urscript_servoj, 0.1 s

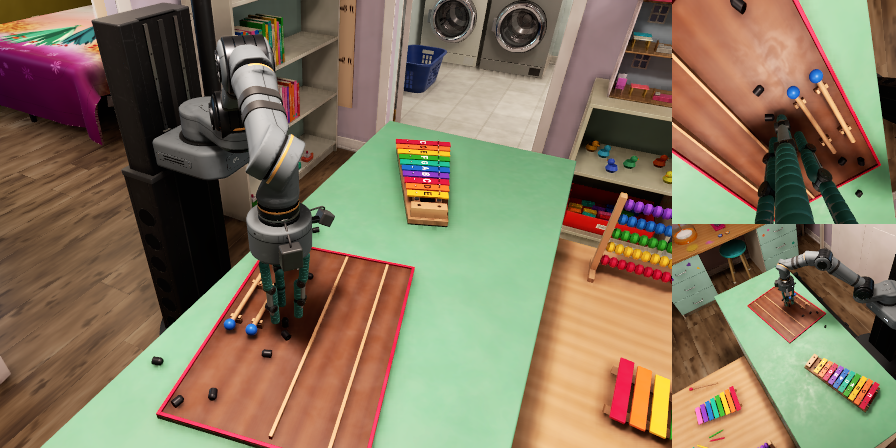R joints 23 22 45 70 -22 77 6, 529 -384 49, 1 -1 -100, -95 -31 0, 32. Torso joints 700. Base. Camera 877 -885 665, -36 73 -58, 89 46 2
servoj([0.4033, 0.3769, 0.7773, 1.2133, -0.3802, 1.3446, 0.1009])
rq_move(190)
set_torso([0.700])
set_base([0.000, 0.000, 0.0000])

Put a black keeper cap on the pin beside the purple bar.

servoj([0.4031, 0.3793, 0.7775, 1.2169, -0.3774, 1.3391, 0.0998])
rq_move(214)
